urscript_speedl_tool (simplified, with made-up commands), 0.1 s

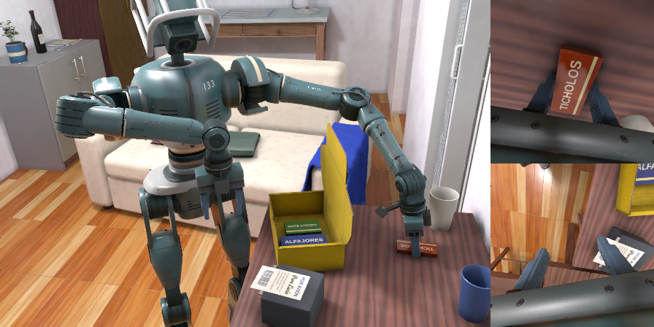R -90 617 927, 0 100 0, 98 0 20, 71. L 442 825 1016, 17 98 -4, 27 0 96, 48. Base. Camera 841, -3 46 89, 100 5 0

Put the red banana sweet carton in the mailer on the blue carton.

right: speedl(in_tool([0.000, 0.000, 0.000, 0.00, 0.00, 0.00]), a=5)
right: rq_move(90)
left: speedl(in_tool([-0.025, -0.001, -0.137, 0.00, 0.00, 0.00]), a=5)
left: rq_move(150)
set_base([0.000, 0.000, 0.00])
